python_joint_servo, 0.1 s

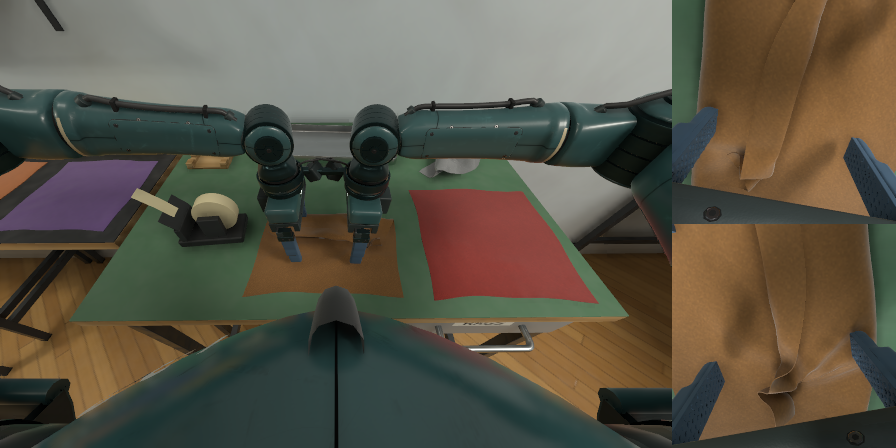R joints 92 25 -96 108 91 -81 -8, 395 -36 852, 0 7 -100, 100 0 0, 100. L joints 98 32 -102 112 93 -76 -11, 400 75 851, 1 -7 -100, -100 1 -1, 100. Torso joints 302. Base. Head 0 50. Camera 106 0 1226, 64 0 -77, 0 -100 0
right.servo_j([1.606, 0.444, -1.668, 1.890, 1.587, -1.414, -0.132])
right.gripper.move(0.100)
left.servo_j([1.703, 0.553, -1.784, 1.949, 1.630, -1.328, -0.199])
left.gripper.move(0.100)
torso.move(0.302)
base.move(0.000, 0.000, 0.000)
head.move(0.001, 0.872)

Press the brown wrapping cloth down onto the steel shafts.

right.servo_j([1.602, 0.444, -1.671, 1.889, 1.583, -1.412, -0.133])
left.servo_j([1.699, 0.556, -1.786, 1.949, 1.626, -1.326, -0.200])
head.move(0.003, 0.872)
